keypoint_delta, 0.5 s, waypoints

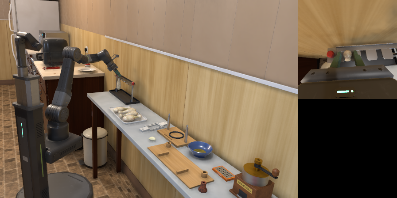R -236 517 2219, 55 80 25, 48 -5 -88, 38. Base. Camera 691, 2 31 95, 100 -6 0

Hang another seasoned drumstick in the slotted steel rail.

R478483442499500500499500500 B500500500
